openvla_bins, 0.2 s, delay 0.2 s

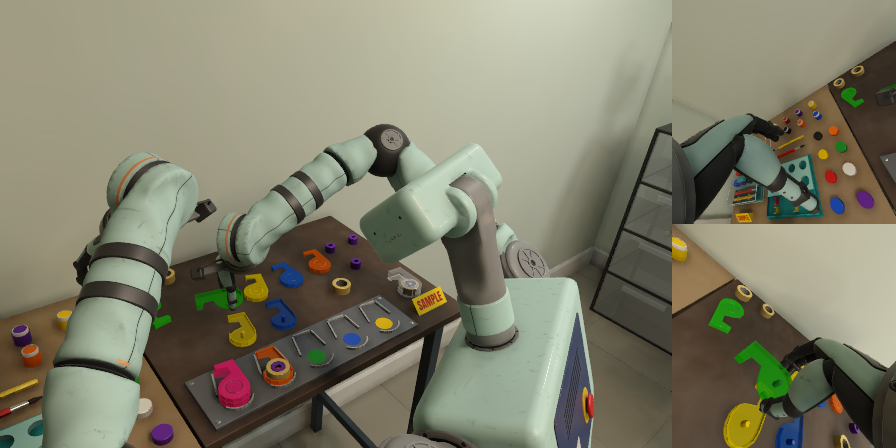R -199 131 988, -5 87 49, -37 -47 80, 44, tips 13 10 105, 17 68 105, 3 66 105. L -281 91 694, -6 87 49, 88 27 -38, 81, tips 13 10 103, 18 -89 104, 3 -90 105. Base. Camera 689, 6 -87 -49

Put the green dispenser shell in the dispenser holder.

128 137 115 127 151 141 94 128 128 128 128 128 128 128 128 128 128 128 128 128 128 128 255 128 128 128 128 128 128 128 128 128 128 128 128
